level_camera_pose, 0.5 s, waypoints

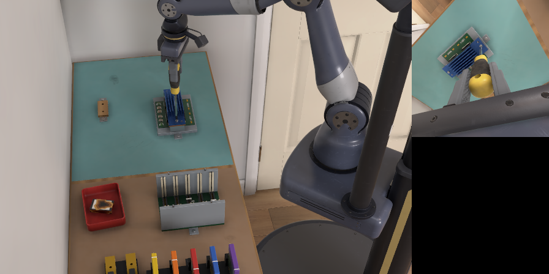R -82 1023 1333, -1 100 0, -25 0 -97, 31. Base. Camera 1245, 0 69 72, 100 0 0
R480756583499600500475500403031 B500500500

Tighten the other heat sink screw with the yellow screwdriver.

R479756584500600500580500439000
